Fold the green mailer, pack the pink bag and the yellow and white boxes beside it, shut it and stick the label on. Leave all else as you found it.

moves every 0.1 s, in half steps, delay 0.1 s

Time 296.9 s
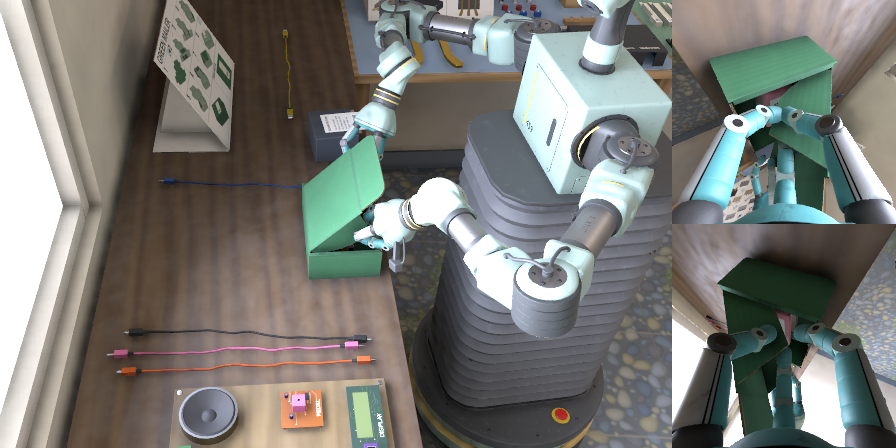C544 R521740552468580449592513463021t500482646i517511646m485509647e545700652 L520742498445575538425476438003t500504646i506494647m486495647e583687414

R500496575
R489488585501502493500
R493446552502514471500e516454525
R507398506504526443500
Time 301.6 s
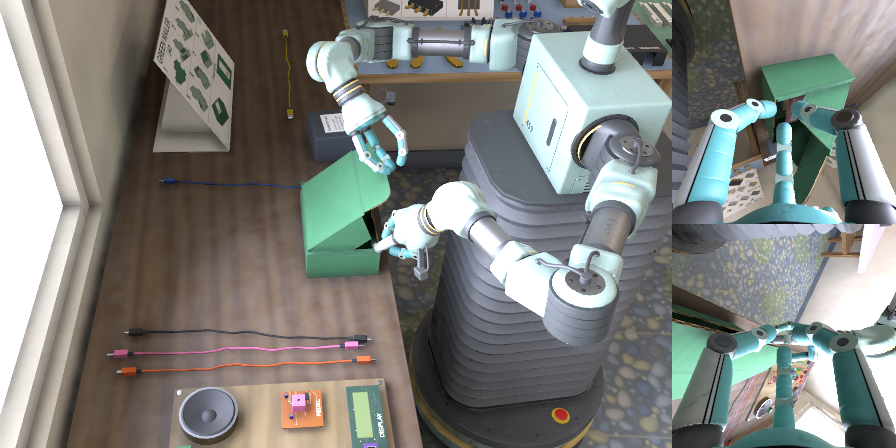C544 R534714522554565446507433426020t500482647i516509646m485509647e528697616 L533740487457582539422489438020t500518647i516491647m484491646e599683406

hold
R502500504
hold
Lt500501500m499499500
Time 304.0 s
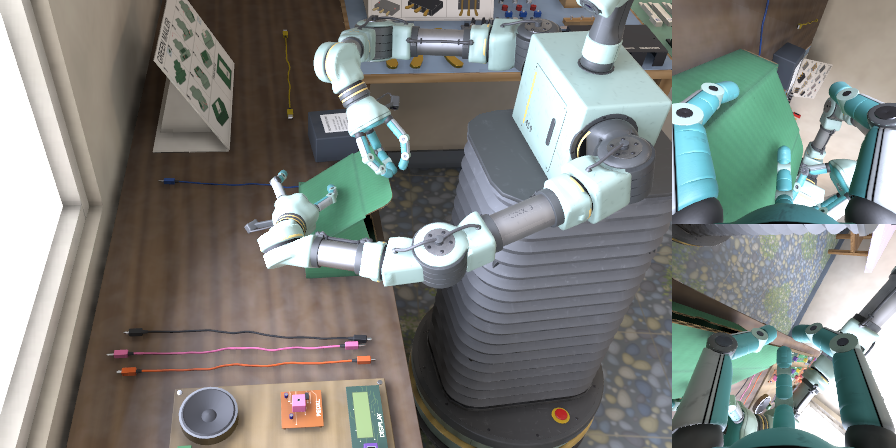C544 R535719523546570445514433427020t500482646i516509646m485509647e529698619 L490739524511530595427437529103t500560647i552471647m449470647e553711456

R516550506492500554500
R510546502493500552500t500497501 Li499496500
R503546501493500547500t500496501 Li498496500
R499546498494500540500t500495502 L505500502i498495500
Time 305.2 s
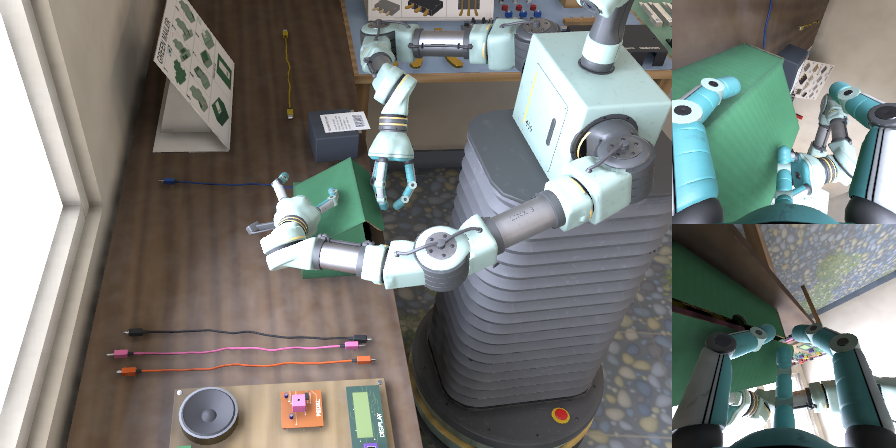C544 R533742523493579439556453432023t500478648i516509646m485509647e532705628 L490740524510531595428436529102t500560647i551472647m449470647e553711456

R474518497495500537500t500495501 Li492487499
R483512497497498526500t500498501
R499496498500500504500t500499500 Li496490499
R529466504505500464500t500501500e496496491
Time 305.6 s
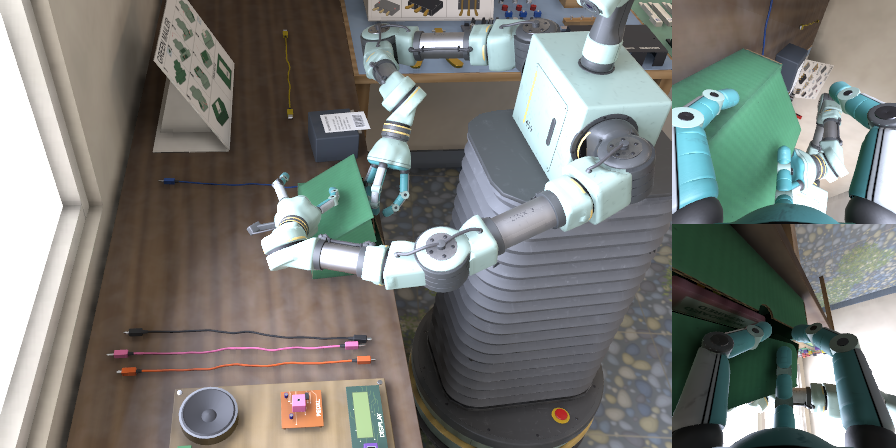C544 R529745522480576438563461433024t500477648i516509646m485509647e533707628 L490740524511531595428437528102t500560647i546465646m449470647e553711455

R554432506509500430500t500501500 Li499493499
R558400506510500412500t500502500 Li501495500
R544382504508498417500 Li502497500
R510392502503498446500t500502499 Li503499500
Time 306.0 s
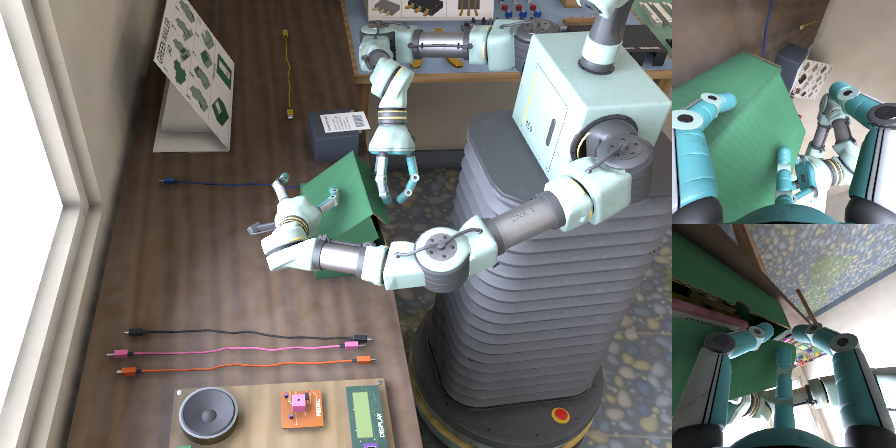C544 R537732524513580442541442430022t500479648i516509646m485509647e531703625 L490740524511531595427438528104t500560647i546460646m449470647e553712455

R479418503498498477500t500502499 Li503501500
R461466501495498504500t500502499 Li503502500
R458506500495498522500t500502499 Li504506500
R469536499498498538500 Li504508500
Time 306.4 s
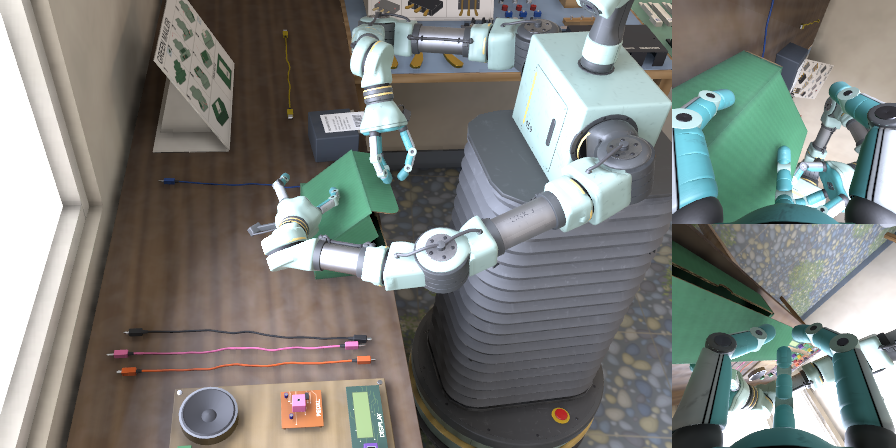C544 R532723524518579441539439431021t500481647i516509646m485509647e530698625 L491740524511530595427438528104t500560647i549463646m449470647e553712455

R484550499503498554500
R493556494512498569500
R493554490525496577500e483452464
R485548487539494574500t500497502e475422423 Li500501500
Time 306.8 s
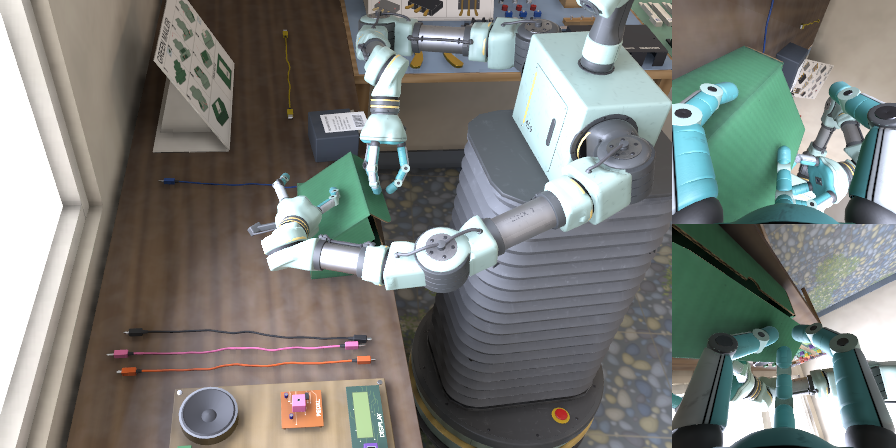C544 R529733523490584446558461429018t500485645i516509646m485509647e530696624 L491740524511531595427438528104t500560647i553470646m449470647e553712455

R479538488545494563500t500496502
R481522491535498541500t500495503
R489510496t500494503
Rt500493503 Li497497501
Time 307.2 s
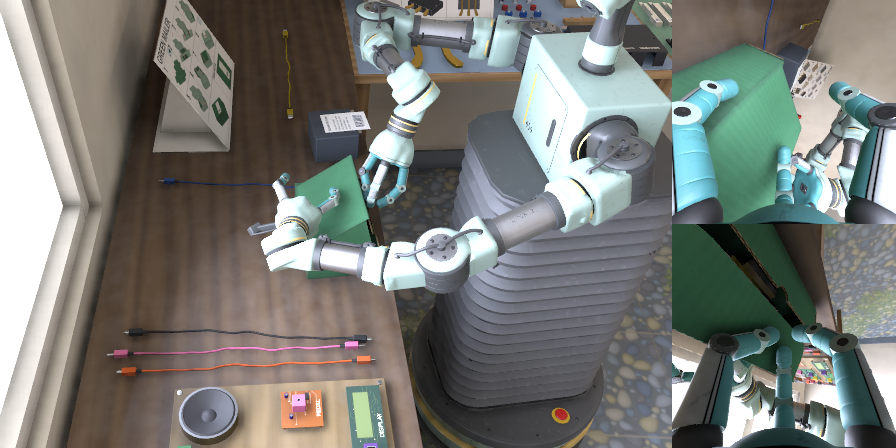C544 R526738522467587463567494426018t500485646i516509646m485509647e526684611 L491740524511530595427438528104t500560647i554472646m449470647e553712455

Rt500492503 Li496497501
Li495496501
Rt500491503 Li495496500
Li494496500
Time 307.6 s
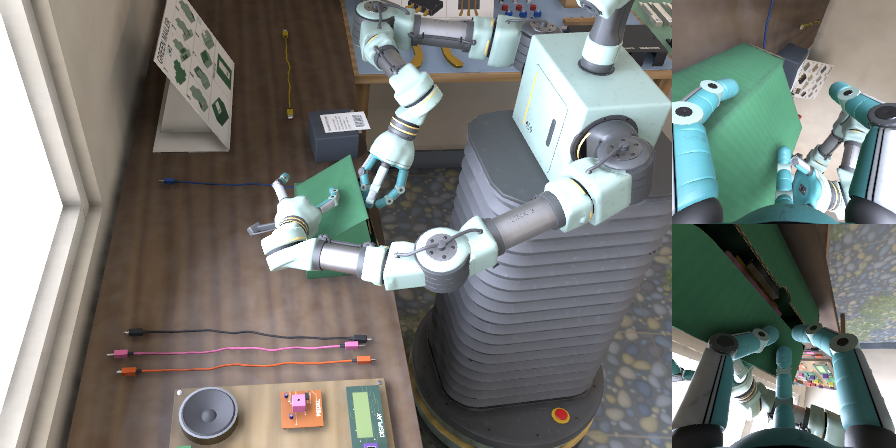C544 R525738522466587464567495426019t500484646i516509646m485509647e526684610 L490740524511531595427437528104t500560647i554472647m449470647e553712455

Rt500491503 Li494495500
hold
Li494495500
hold
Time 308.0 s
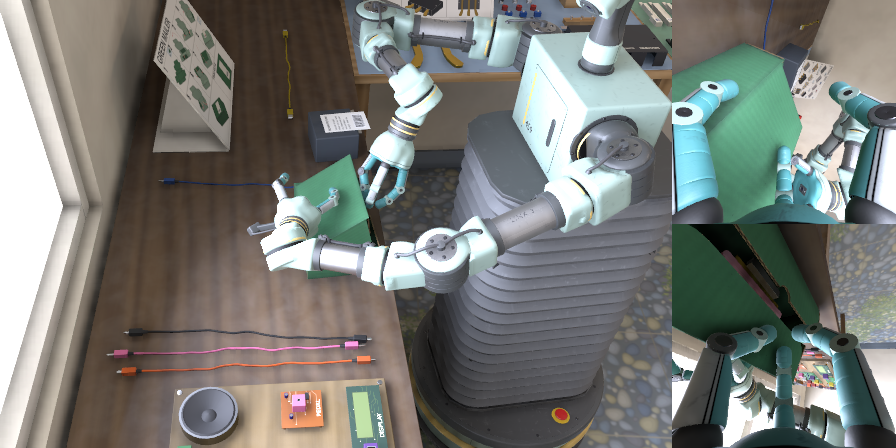C544 R525738522466587464566495425020t500482647i516509646m485509647e526684610 L490740524511531595428437528104t500560647i553471647m449470647e553712455

Li494495500
R496504502 L510498502500500504500i493495500
R494510501500500500500 L512498503499500512500
R496520502t500493502 L517498503498500519500
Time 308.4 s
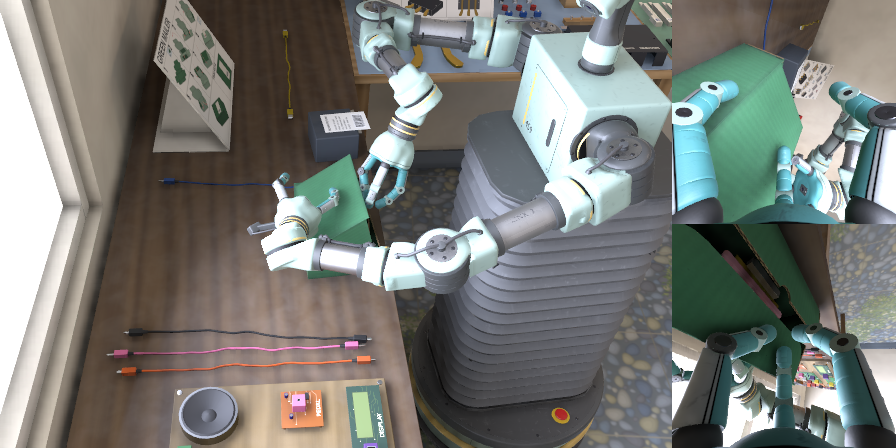C544 R525739522466587464567495425020t500481647i516509646m485509647e526685610 L491740524510531595430435529104t500560647i553471647m449470647e554712454

R503526501501502502500 L519498502498500523500i493495499
R506530499502504504500 L521500503496500524500
R509530500 L520500504497500526500m499498500
R509528500t500497501 L520502504496500524500i493497500m499497500
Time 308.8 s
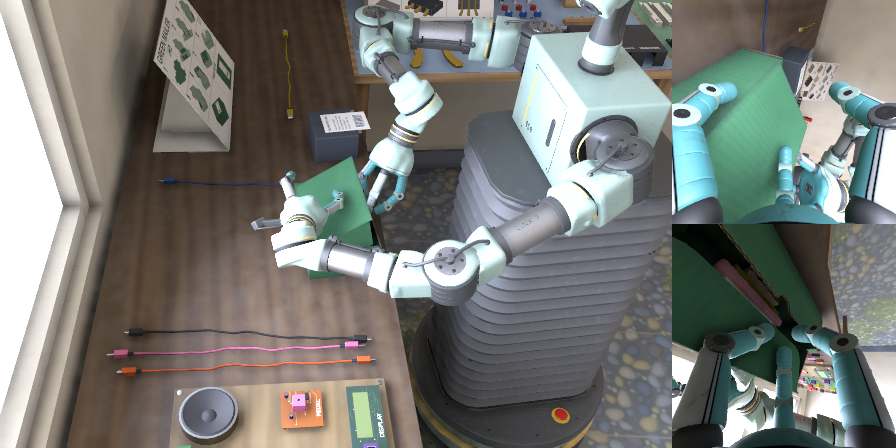C544 R526743522464587466565497424022t500479647i516509646m485509647e526687609 L493740524505534594440426530104t500560647i553468646m449473647e557714448

R510526502m499500500 L519502502498500523500m499496500
R517516503t500499501 L517502503496500524500m499495500
R524500504t500500501 L516504501497500526500i492499501m498494500
R523476516m498499500 L514504502496500530500i492500501m498493500
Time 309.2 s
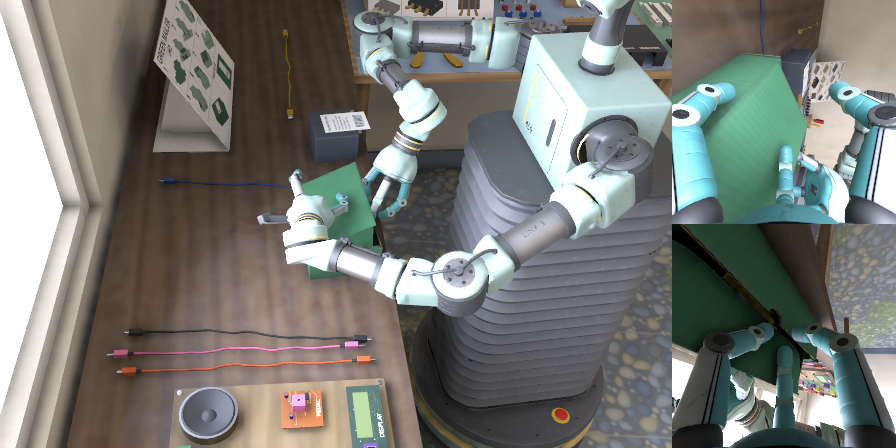C544 R528747523463587466565498424022t500479648i516509646m485509647e526690608 L494741525500536593451419531104t500560647i551466646m448474647e560715444

R514454529t500501500 L514506502496500533500m498492500
R493442552m500500499 L514508502495500536500m499491500
R478438570t500500499m501500500e518458586 L514508502495500537500i495502500
R467438581 L514510502495500537500i495503500m499490499
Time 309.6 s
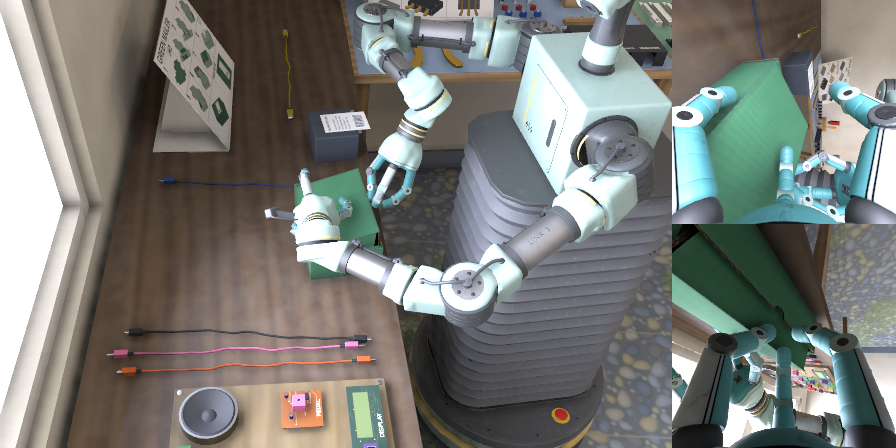C544 R528739530463587466565498424021t500481647i516509646m484509646e527684616 L496742525493537593467411533103t500560647i548466647m447473647e564718440

R466440582 L514512502495500537500i497503500m500490499
R475456560t500501500 L513510500495500536500
R488474532 L512508501495500531500i500502500m500493499
L506502499498500514500i501502500
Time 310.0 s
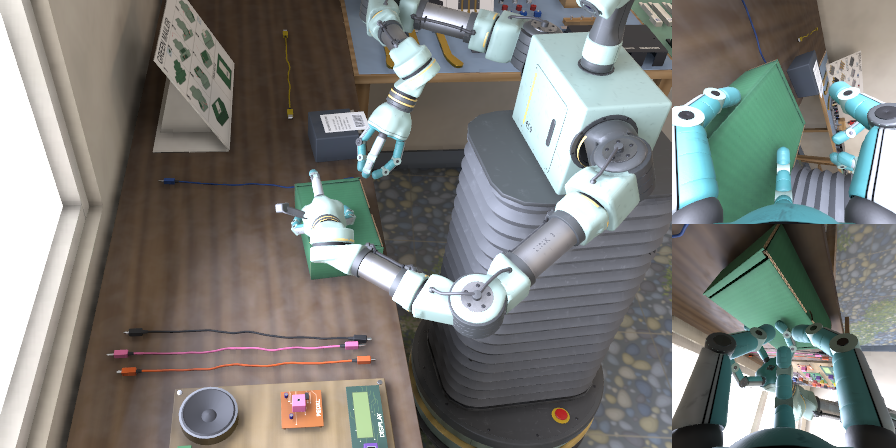C544 R523731541464587465565497424020t500481647i516509646m485509647e531679629 L498743525486537592485407535102t500560647i547468647m448469646e568721437

R501496502 L499498498500500496500i502503501
L495476494502500486500i504502500m500494500
L490448487501500484500i504500500
L488422484501500488500m500499500
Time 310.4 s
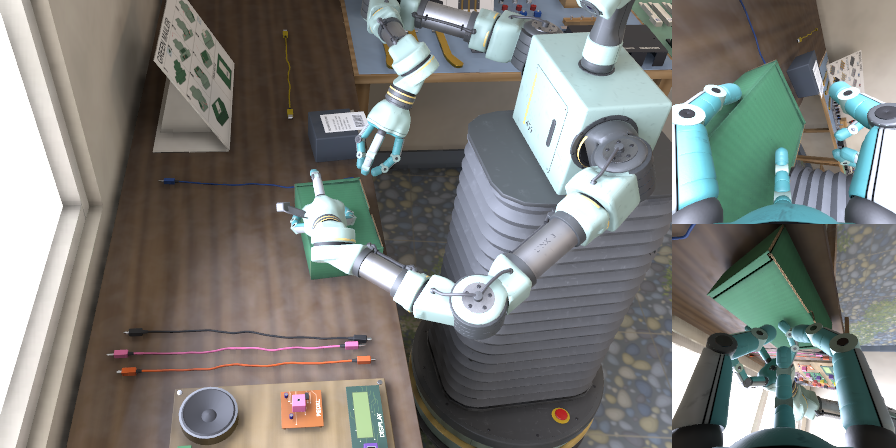C544 R523731541464587466565497424020t500482647i516509646m485509647e532679630 L497740524488537592481408534105t500560647i550471647m448464646e567719437

L489416481501500488500m500504501
L494436487m500506501
Lm501505500
R502498499
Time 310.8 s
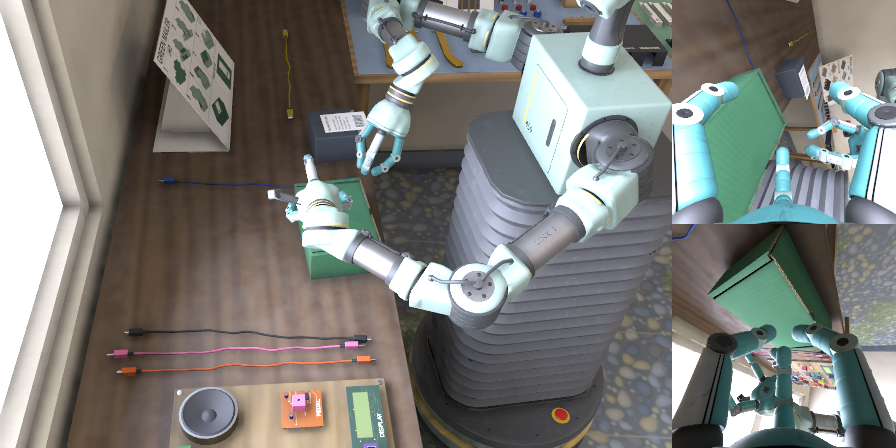C544 R523731541464587466565497424020t500482647i516509646m485509647e532679630 L495729522489537592477409534104t500560647i552470647m448469647e565712436

L502496499
hold
hold
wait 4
R516492482501468502500t500495500i504502500m495503500 Lt500493500i494504500m507504500
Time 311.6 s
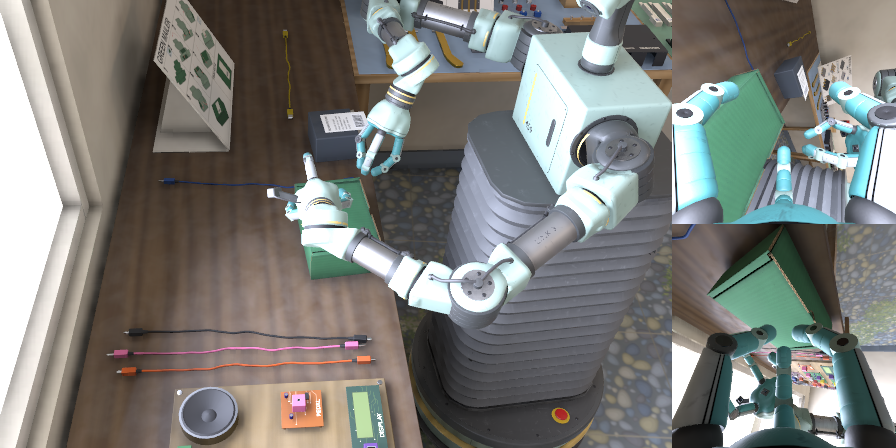C544 R523731541464587466565497424020t500482647i516509646m485509647e532679630 L495729521490537592477409534103t500560647i552470647m449470646e565712436

R528486465500434504500 L503498501t500489500i490506500m511506500
R537478456498410510500 Lt500490500i490506500m511506500
R534474460493404512500 Lt500493500i490506500m510506500
R529472469488404517500e511510533 L503498501t500496500i490506500m510506500
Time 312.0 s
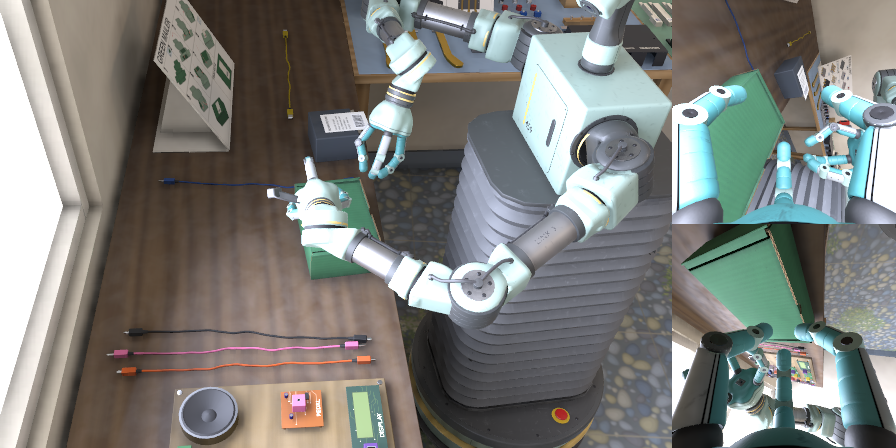C544 R528729535476586455588500452029t500477647i519511646m480511647e532681631 L495729521490537592477409534081t500549647i542476647m459476646e565712436

R523470478482406522500 Lt500495500i490506500m510506500
R515470491475412527500 Lt500488500i489506500m510506500
R507472501471416531500 Lt500488500i489506500m510506500
R500474513466424536500 Lt500487500i495503500m504503500
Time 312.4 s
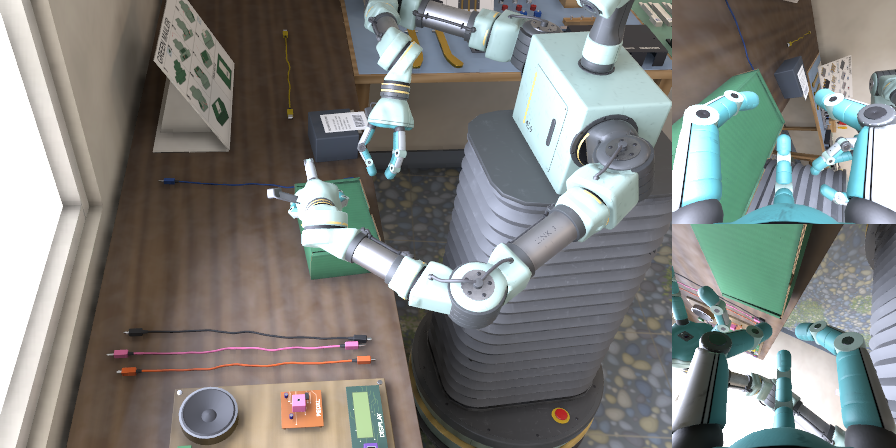C544 R532725531495578438599510504030t500477647i520511646m480512647e535684639 L495729521490537592477409534057t500540647i530483647m471483647e565712436

R494476525462428542500 Lt500494500i495503500m504503500
R490482536458434546500 Lt500494500m503502500
R486488546456440552500 Lt500496499i495503499m504502499
R481496559454450557500 Lt500489496i487507494m512507495
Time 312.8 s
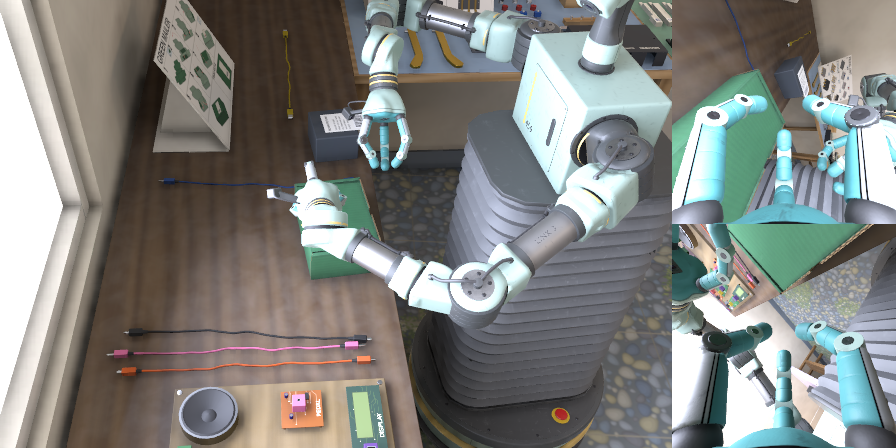C544 R531721535507563423585537538030t500477647i520511646m480512647e542692650 L495729521490537592477409534041t500530647i524486647m476486647e565712436

R480502571454456561500 Lt500498500i500500499m501500500
R479512583455464565500 Li503498501m497498501
R482518588457472569500
R483524596460480571500e596568568
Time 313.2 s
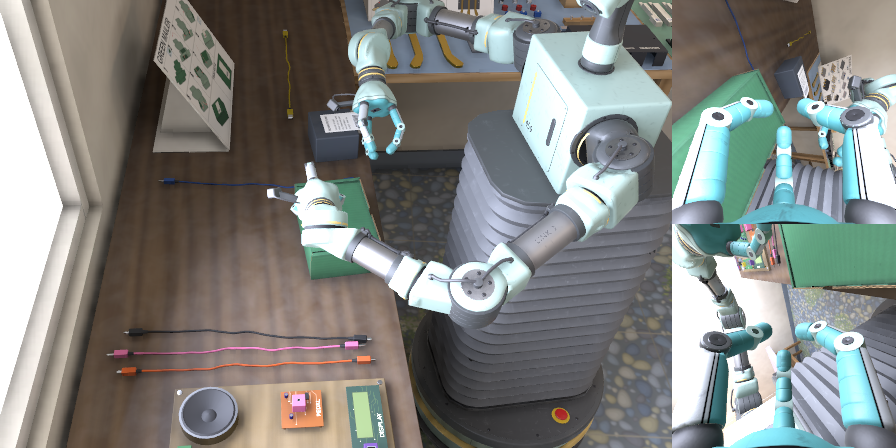C544 R527721547509544411555573541030t500477647i520511646m480512647e556704663 L495729522490537592477409534035t500526646i521487646m478487646e565712436

R488530603464486574500e603560565
R493534609468494574500
R497538612475498574500
R504540613479504574500
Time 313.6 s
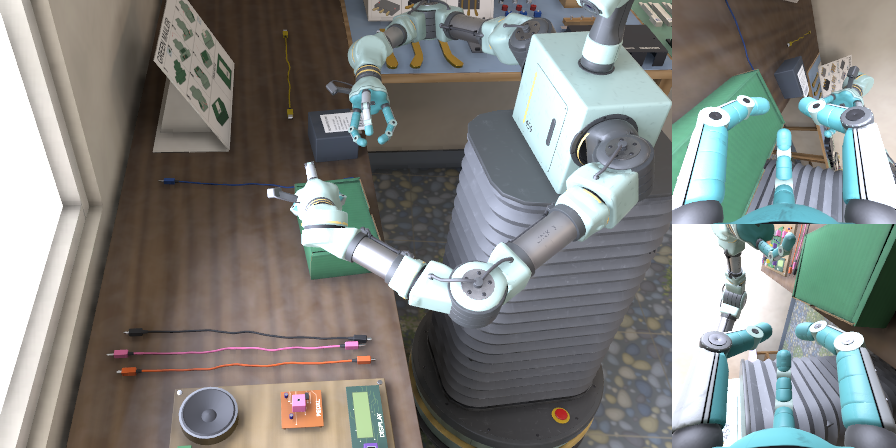C544 R525726564501527404516595527030t500477647i520511646m480512647e574712674 L495729522490537592477409534038t500527647i523487646m476486646e565712436

R510540610485506571500
R516540610488510569500
R515532594493510561500
R515524570497508546500
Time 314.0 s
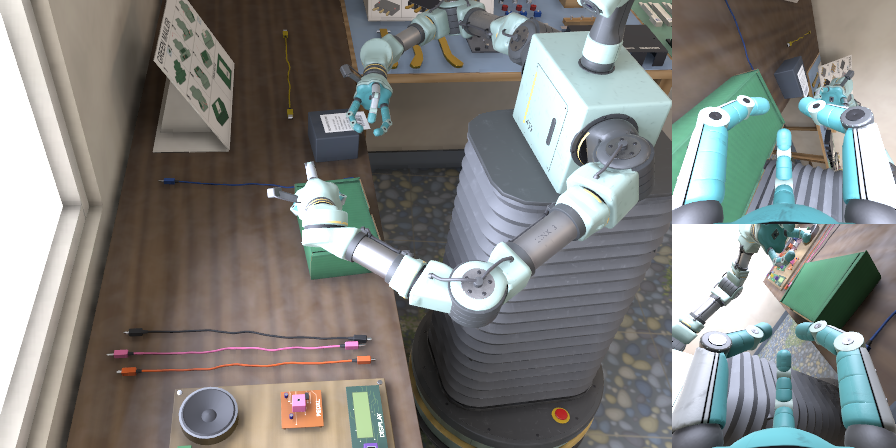C544 R525732583487516402477596518030t500477647i520511646m480512647e591709682 L495729522490537592477409534038t500527647i523487646m476486646e565712436

R515516546501506530500
R514512535501504522500
R513508532502504519500
R513508532502504519500
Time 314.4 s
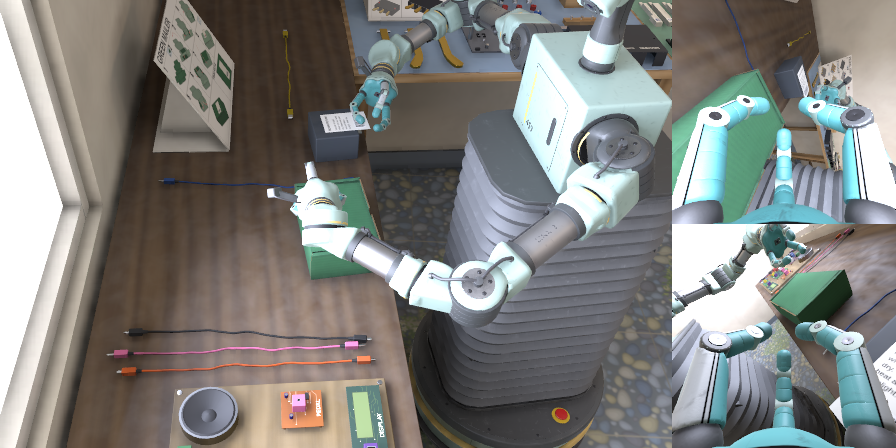C544 R527736592481513403461590519030t500477647i520511646m480512647e596704685 L495729522490537592477409534038t500527647i523487646m476486646e565712436

R513508532502504519500
R514508531500506520500
R514506529500506520500
R512506530500504520500e516488506
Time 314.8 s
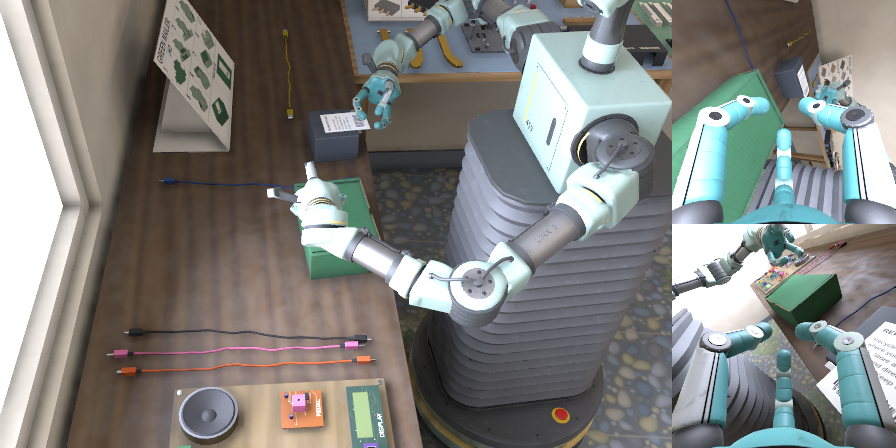C544 R529737598477511403452585521030t500477647i520511646m480512647e598699686 L495729522490537592477409534038t500527647i523487646m476486646e565712436

R513506532503504521500e531510505
R519508540504506522500e555536505
R524508546506508526500e572548504
R526508550506510528500e580552500
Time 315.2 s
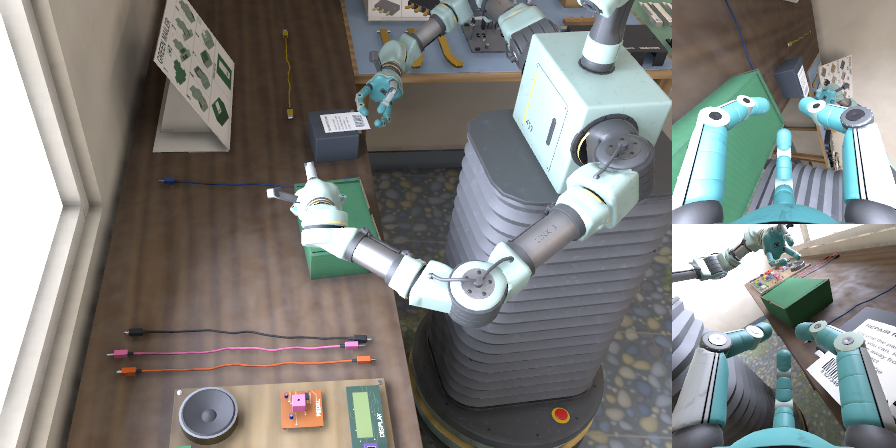C544 R530739603473510404442578524030t500477647i520511646m480512647e605703687 L495730522490537592477409534038t500527647i523487646m476486646e565712436

R526504550508510527500e579554494
R523506549508508527500e576560489
R522506547508508527500e573566481
R519508540507508523500e559562479
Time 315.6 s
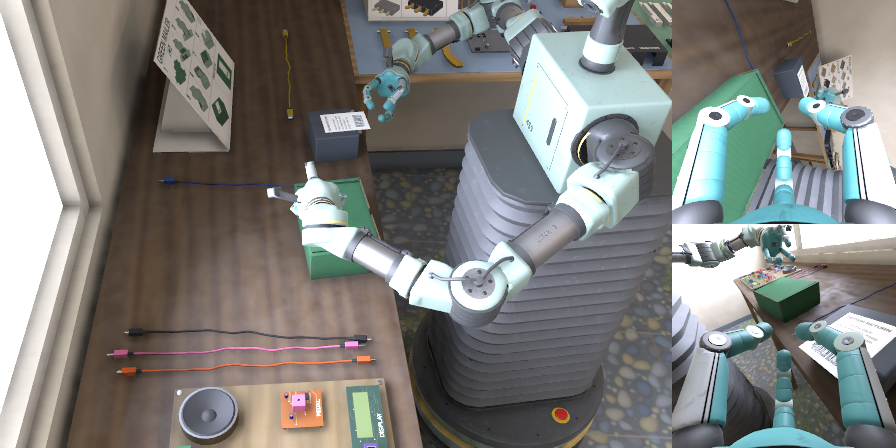C544 R534741612466509406432566531030t500477647i520511646m480512647e619713685 L495729522490537592477409534038t500527647i523487646m476486646e565712436

R514504525503506516500e537542485
R508500512502502508500e514522491
hold
hold
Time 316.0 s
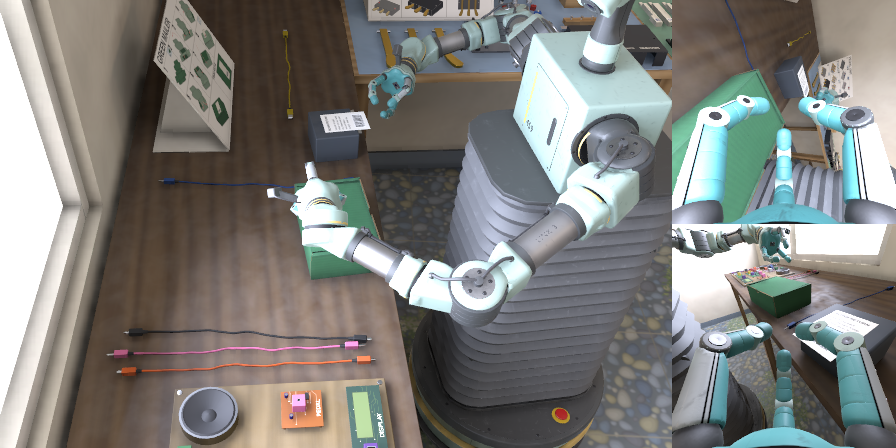C544 R536742617462508408427559535030t500477647i520511646m480512647e625718683 L495729522490537592477409534038t500527647i523487646m476486646e565712436

hold
R504498498
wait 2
R503496496 L503496496
hold
R503496496
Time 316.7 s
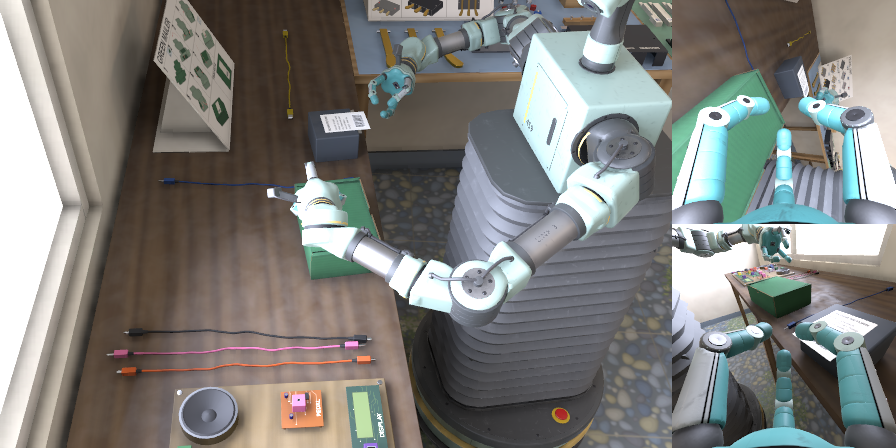C544 R536742616463508408427559534030t500477647i520511646m480512647e625718683 L495729522490537592477409534038t500527647i523487646m476486646e565712436

hold
L504498498
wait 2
R489512494e484520494
R469532490e468546484
R452540487e456562476
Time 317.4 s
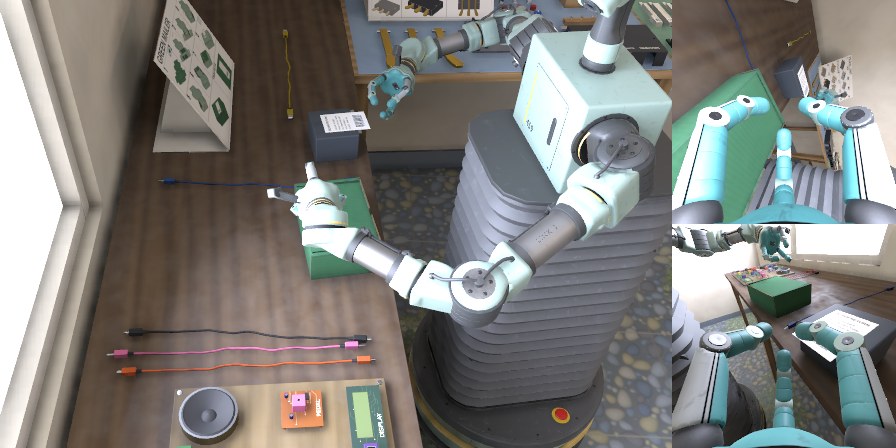C544 R534744616463508408427559534030t500477647i520511646m480512647e623721682 L495729521490537592477409534038t500527647i523487646m476486646e565712436

R447536485e452564472
R451524485e456556472
R457510487e462546476
R472502491e474532481
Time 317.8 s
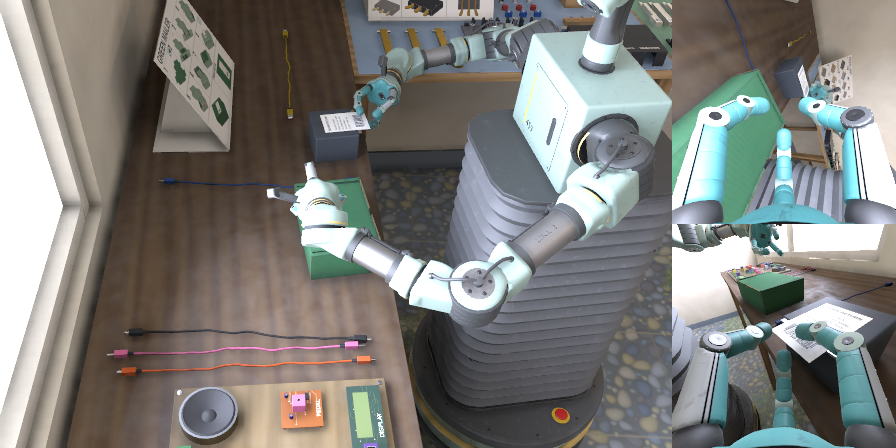C544 R525749614463508407427559534030t500477647i520511646m480512647e616731677 L495729522490537592477409534038t500527647i523487646m476486646e565712436

hold
hold
R502496499
hold
hold
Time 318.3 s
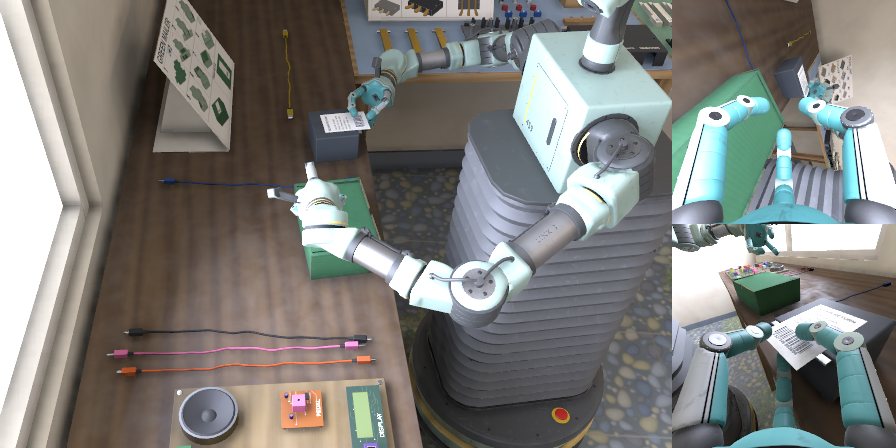C544 R523749613463508408427559534030t500477647i520511646m480512647e614733676 L495729521490537592477409534038t500527647i523487646m476486646e565712436

hold
hold
R502496499
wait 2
Rt500506500i496498500m505497500
Re498508496
Rt500506500i496498500
Rt500506500i496498500m505497500
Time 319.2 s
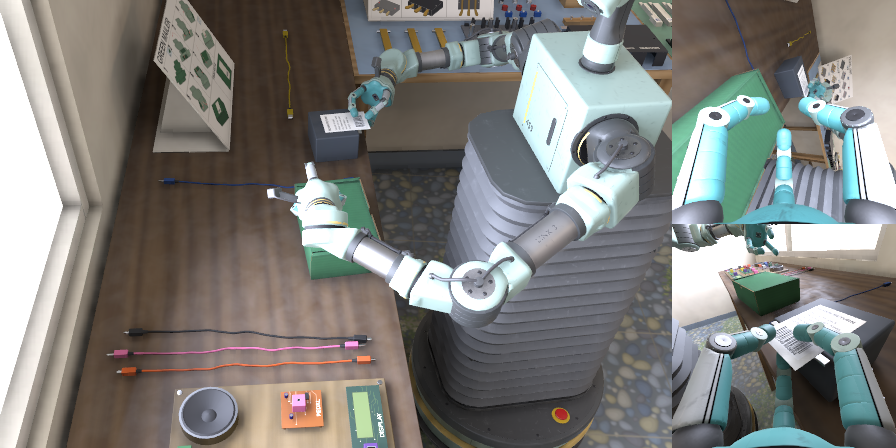C544 R523749613463508408427559534020t500483647i516510646m484509647e614734676 L495729522490537592477409534038t500527647i523487646m476486646e565712436

Rt500506500i496498500m505497500
Rt500506500i496497500m505497500
Rt500506500i496497500m505497500
Rt500506500i496497500m505497500
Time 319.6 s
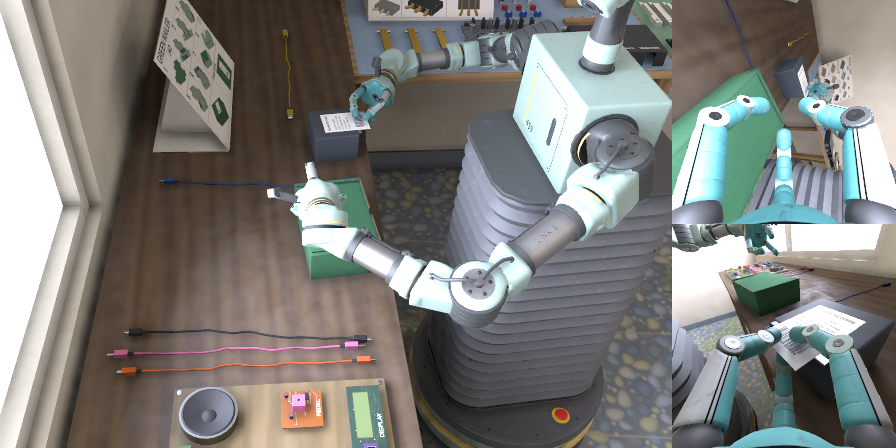C544 R523749613463508408427559534008t500490647i512507647m489506647e614734676 L495729522490537592477409534038t500527647i523487646m476486646e565712436

Rt500506500i496498500m505497500
Rt500501499i495498500m506497499
R501498497i495497500m502499499
Ri495497500
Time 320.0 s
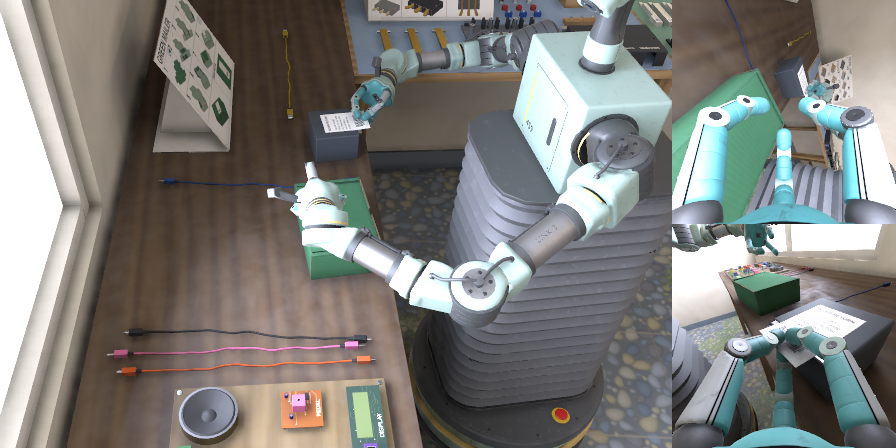C544 R523749613463508408427559534002t500492647i508504647m492505648e614734676 L495729522490537592477409534038t500527647i523487646m476486646e565712436

Rt500508497i494497496m509495495
Rt500513494i488494491m516491491
Rt500514493i486493489m518490489
Re501512493
hold
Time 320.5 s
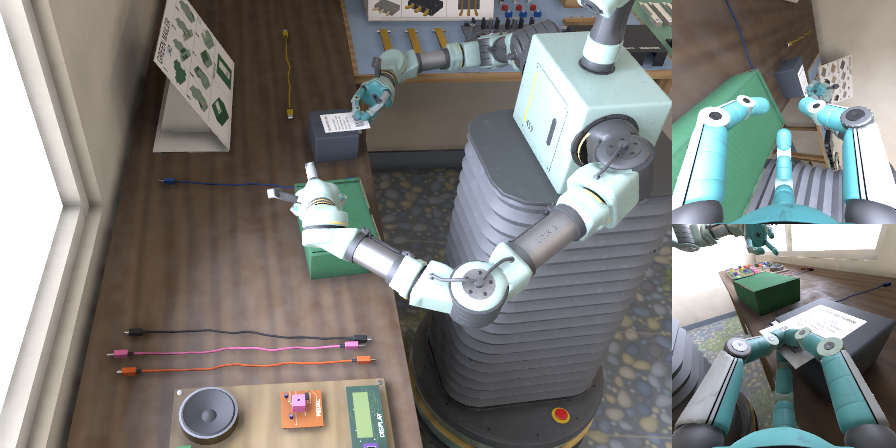C544 R523750613463508408427559534000t500494647i507503646m493504647e614734676 L495729521490537592477409534038t500527647i523487646m476486646e565712436

R502498499
hold
hold
R502498499
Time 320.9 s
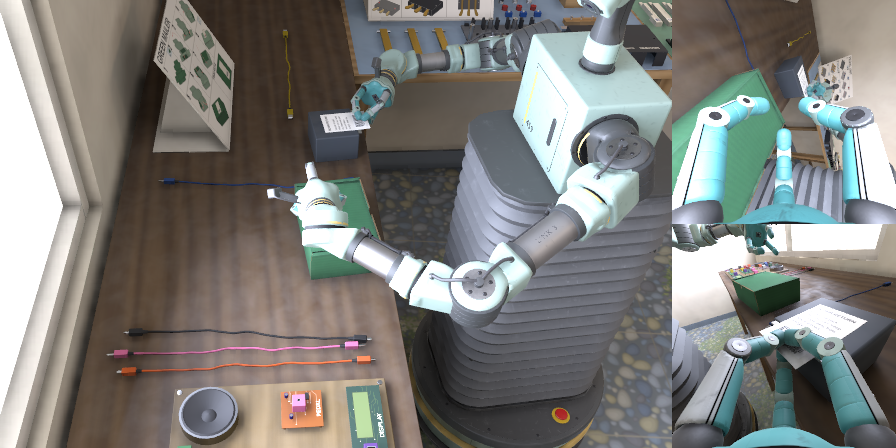C544 R523750613463508408427559534000t500494647i507503646m493504647e614736675 L495729521490537592477409534038t500527647i523487646m476486646e565712436

hold
hold
R502498499
R502494499
R502486499501502497500
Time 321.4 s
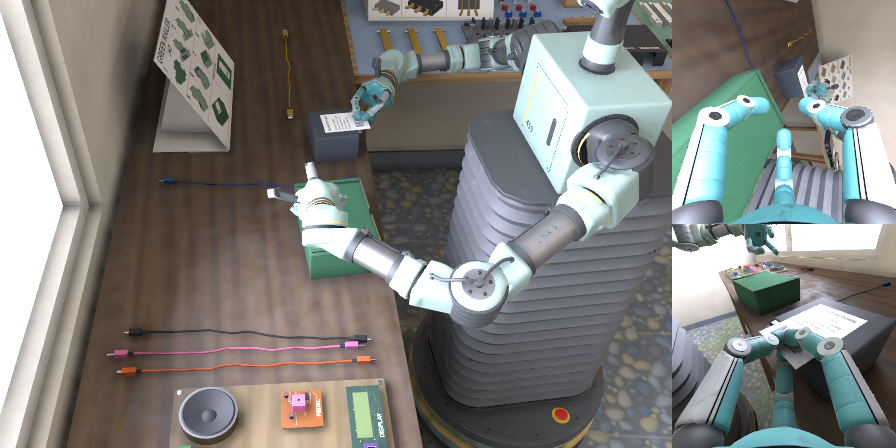C544 R523750613463508408427559534000t500494647i507503646m493504647e614736675 L495729521490537592477409534038t500527647i523487646m476486646e565712436

R502476499502502495500
R504462500503500492500t500513493i486492491
R507454501503500492500t500512493i487493491m516491490
R512444501503500492500t500514492i485492490m518489488
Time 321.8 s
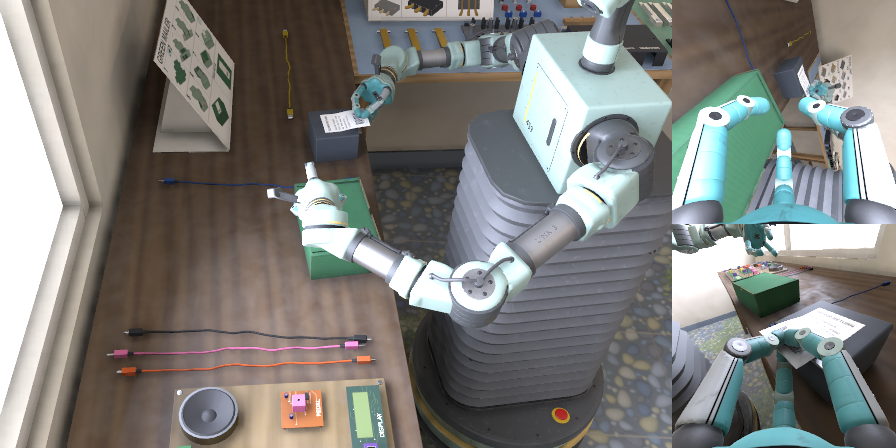C544 R523746613462510408429561535000t500494646i506503646m493505647e615732677 L495729521490537592477409534038t500527647i523487646m476486646e565712436

R516436501501500493500t500512494i487493492m515490490
R521424501i487493491
R522428501
R516450501
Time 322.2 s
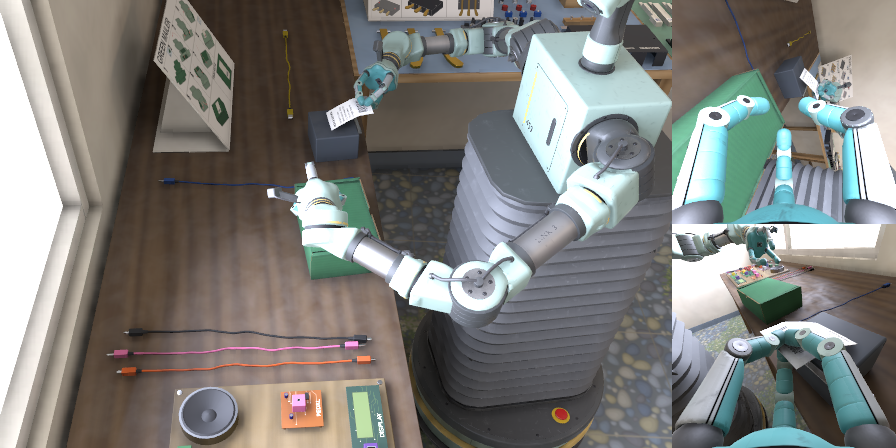C544 R525735614463512408432564536000t500495647i507504646m493505647e617725681 L495729522490537592477409534038t500527647i523487646m476486646e565712436

hold
hold
hold
R500494462 L501492502487480486500e500456482
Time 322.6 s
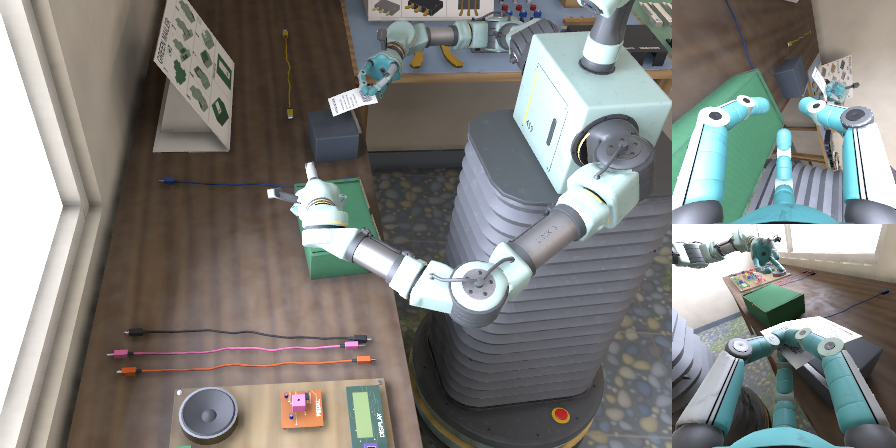C544 R526731614463512408432564536000t500495647i507504646m493505647e618724681 L495729521490537592477409534038t500527647i523487646m476486646e565712436

R496494425 L500488504473460471500e499422474
R493492395500500500500 L499482507464444460500
R491492387t500513492i486492490m516489489 L497484508462440456500
R491494385t500514491i484491489m518488488 L495482509461438454500
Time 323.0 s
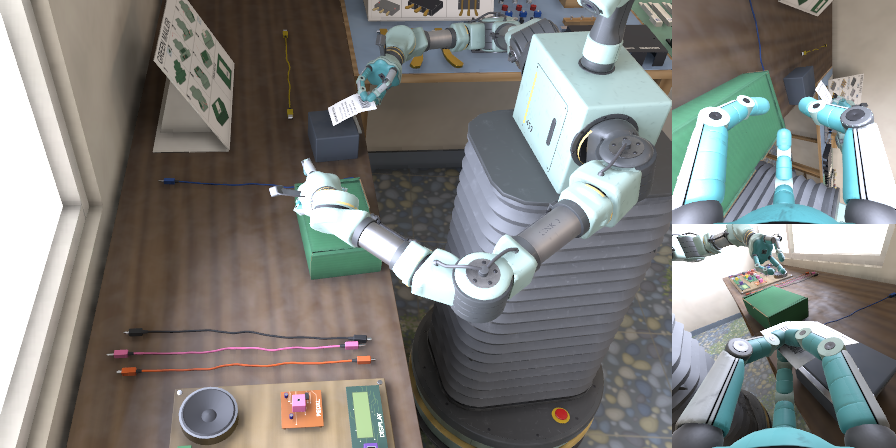C544 R525731602463512408432564536000t500495647i507504646m493505647e612724681 L494729522478553582455420539038t500527647i523487646m476486646e564697432

R491494381501502497500t500517489i481489486m520487485 L492482511459434451500
R489496368t500516490e410514478 L491482513455428446500
R489494359e402536460 L491482513450422444500
R489492359m520487486e397546449 L490482511450422444500
